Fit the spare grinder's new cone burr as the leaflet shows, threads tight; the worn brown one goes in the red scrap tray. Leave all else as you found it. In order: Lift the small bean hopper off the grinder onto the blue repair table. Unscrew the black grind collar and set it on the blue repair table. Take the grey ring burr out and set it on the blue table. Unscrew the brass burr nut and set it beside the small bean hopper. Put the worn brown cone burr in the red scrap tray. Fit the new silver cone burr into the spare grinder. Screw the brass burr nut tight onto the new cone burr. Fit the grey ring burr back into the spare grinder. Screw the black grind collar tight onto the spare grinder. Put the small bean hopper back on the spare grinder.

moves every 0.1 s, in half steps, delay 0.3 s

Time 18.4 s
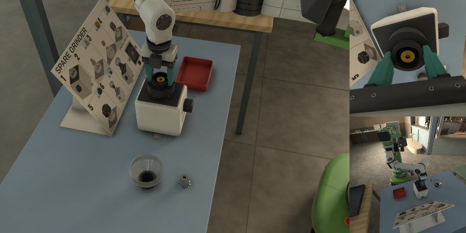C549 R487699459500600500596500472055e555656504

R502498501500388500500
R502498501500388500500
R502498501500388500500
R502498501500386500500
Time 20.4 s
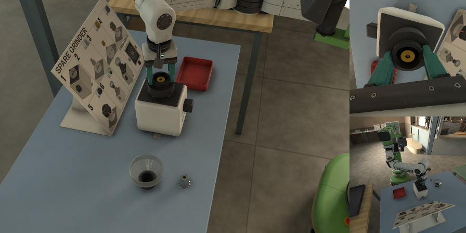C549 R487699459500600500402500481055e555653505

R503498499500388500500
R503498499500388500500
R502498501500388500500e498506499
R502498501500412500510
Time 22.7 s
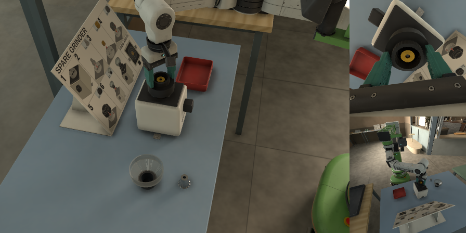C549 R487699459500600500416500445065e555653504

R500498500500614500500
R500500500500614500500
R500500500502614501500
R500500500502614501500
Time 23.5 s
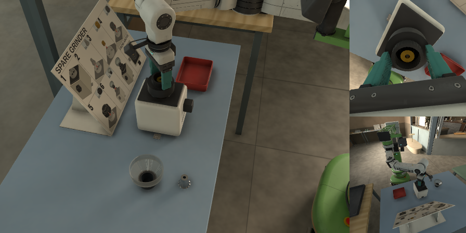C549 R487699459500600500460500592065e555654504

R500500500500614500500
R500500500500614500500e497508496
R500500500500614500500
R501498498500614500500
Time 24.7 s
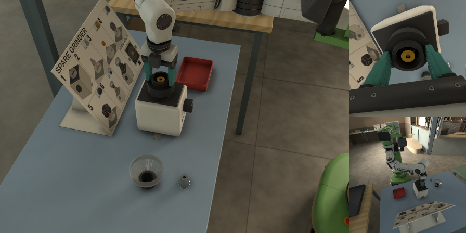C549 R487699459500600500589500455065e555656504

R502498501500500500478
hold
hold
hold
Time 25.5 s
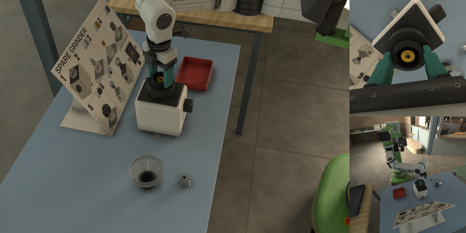C549 R487699459500600500572500430055e555656504

R500500500500456500500
R500500500500410500500
R500500500500388500500
R500500500500386500500e500504500
R500500500500386500500
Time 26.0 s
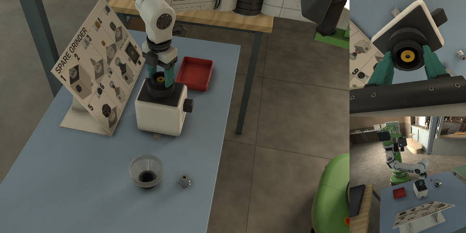C549 R487699459500600500584500446055e555656504

R500500500500386500500
R500500500500386500500
R500500500500386500500
R500500500500386500500
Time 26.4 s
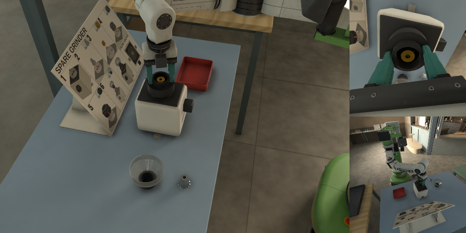C549 R487699459500600500597500524055e555656504

R500500500500386500500
R500500500500386500500
R500500500500386500500
R500500500500386500500
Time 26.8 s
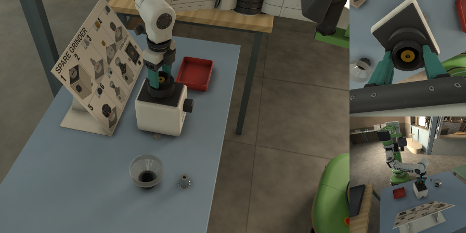C549 R487699459500600500557500582055e555655504

R500500500500386500500
R500500500500386500500
R500500500500386500500e502504501
R500500500500386500500
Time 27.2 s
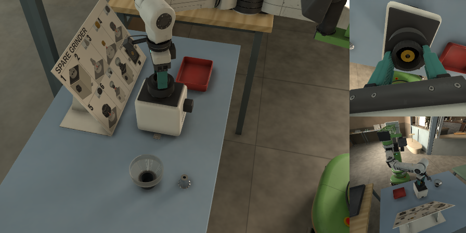C549 R487699459500600500470500595055e555654504

R500500500500386500500
R500500500500386500500
R500500500500386500500
R500500500500386500500
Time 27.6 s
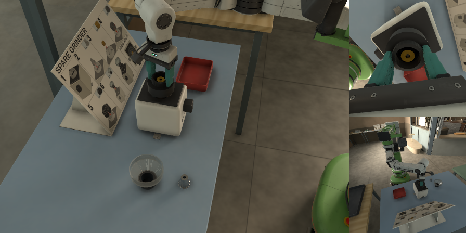C549 R487699459500600500410500543055e555654504

R500500500500386500500
R500500500500386500500
R500500500500386500500
R500500500500386500500
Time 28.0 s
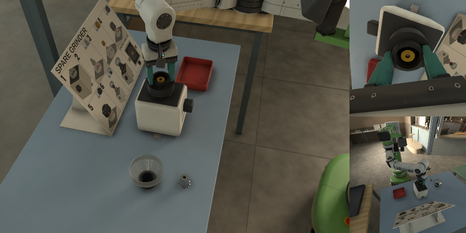C549 R487699459500600500407500464055e555653504

R500500500500386500500
R500500500500386500500
R500500500500392500510e500506500
R500500500500430500500
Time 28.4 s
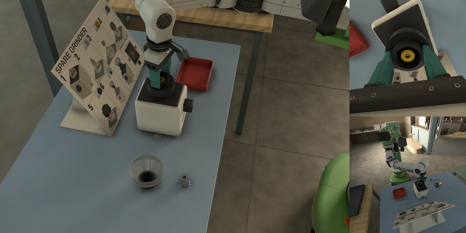C549 R487699459500600500462500407055e555652505

hold
R500500500500496500500
hold
hold
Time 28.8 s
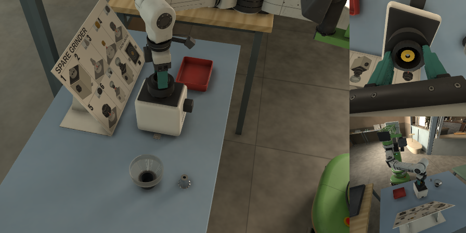C549 R487699459500600500521500402055e555653505

hold
hold
hold
hold
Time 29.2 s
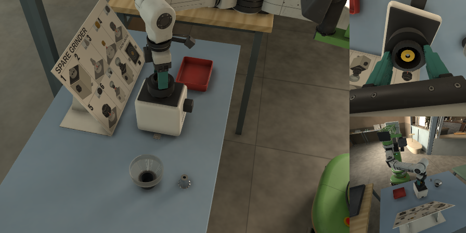C549 R487699459500600500522500403064e555653505

R500498500500544500500
R500498500500590500500
R500498500500612500500
R500500500500614500500
R500500500500614500500
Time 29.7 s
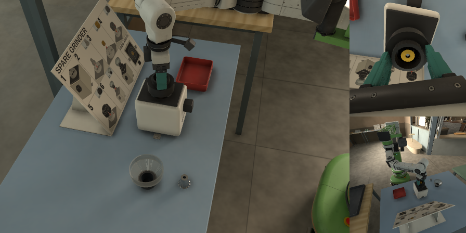C549 R487699459500600500512500401065e555653504

R500500500500614500500
R502498501500614500500
R502498501500614500500
R500500500500614500500
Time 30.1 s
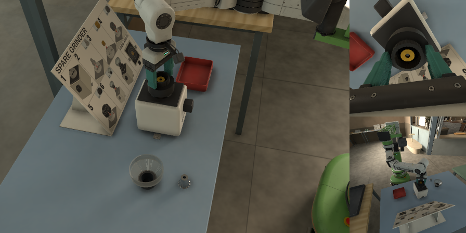C549 R487699459500600500429500430065e555653504

R501500498500614500500e497510496
R501500498500614500500
R500500500500614500500
R500498500502614501500
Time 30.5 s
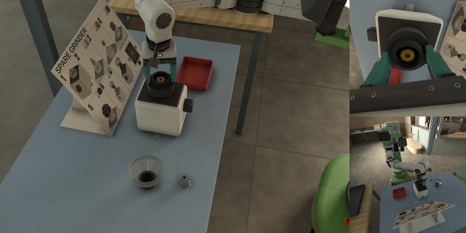C549 R487699459500600500400500504065e555653504

R500498500502614501500
R502498501500614500500
R502498501500614500500
R500500500500612500500
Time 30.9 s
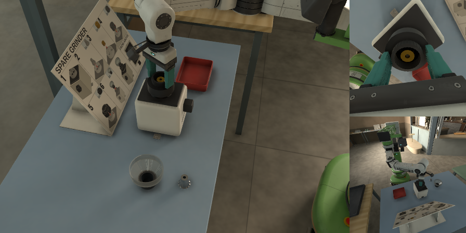C549 R487699459500600500427500569065e555654504

R500500500500612500500
R500500500500614500500
R500498500500614500500
R501498498502614501500
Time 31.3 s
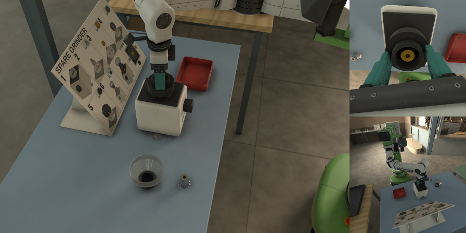C549 R487699459500600500500500600065e555654504

R502500501502614501500e498508499
R500500500500614500500
R500500500498614499500
R500500500500614500500
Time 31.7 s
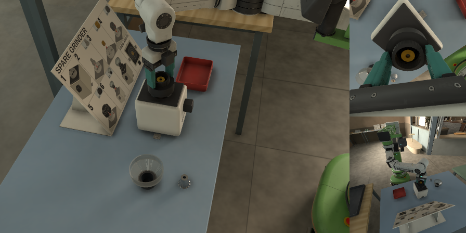C549 R487698459500600500573500569065e555654504

R501500498500614500500
R501498498500614500500
R502498501500606500500
R502498501500568500500
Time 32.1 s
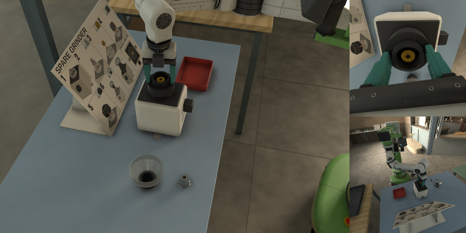C549 R487699459500600500599500484065e555655504

hold
R500500500500504500500
R500500500500500500478
hold
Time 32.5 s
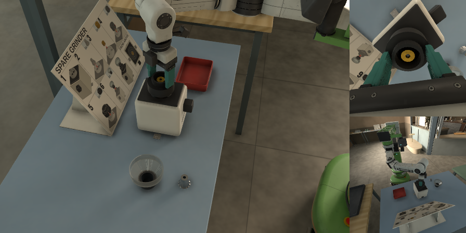C549 R487699459500600500573500432065e555656504

hold
hold
hold
hold
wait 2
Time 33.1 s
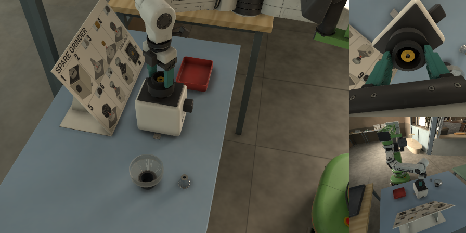C549 R487699459500600500572500430060e555656504

R500498500500456500500
R500498500500410500500
R500498500500388500500
R500498500500386500500
R500498500500386500500
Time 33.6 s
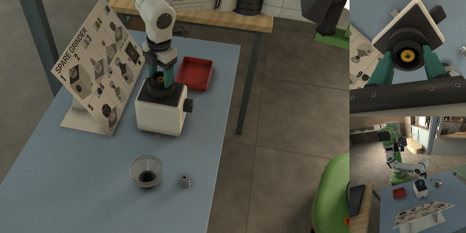C549 R487699459500600500579500438055e555655504

R500498500500386500500e497504496
R500498500500386500500
R500498500500386500500
R500498500500386500500
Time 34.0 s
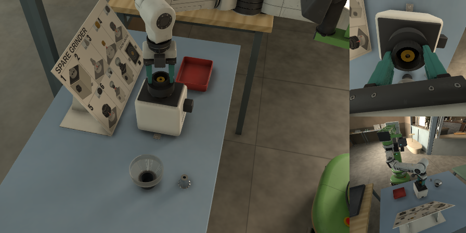C549 R487699459500600500600500504055e555655504

R500498500500386500500
R500498500500386500500
R500498500500386500500
R500498500500386500500
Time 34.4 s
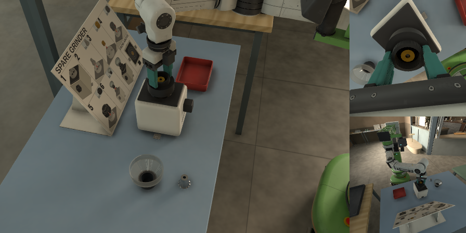C549 R487699459500600500557500582055e555655504

R500498500500386500500
R500498500500386500500
R500498500500386500500
R500498500500386500500
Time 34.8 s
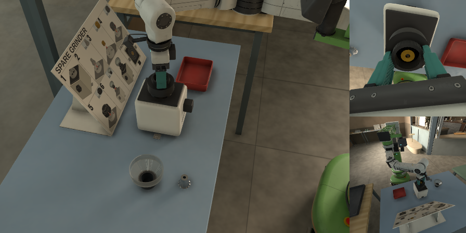C549 R487699459500600500480500598055e555654504

R500498500500386500500
R500498500500386500500
R500498500500386500500
R500498500500386500500
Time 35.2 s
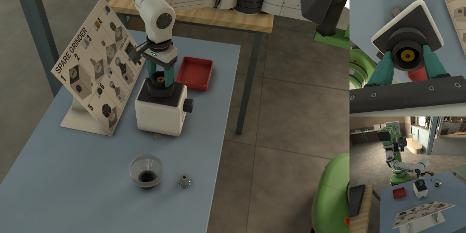C549 R487698459500600500415500552055e555653504

R500498500500386500500
R500498500500386500500e497504496
R500498500500386500500
R500498500500386500500
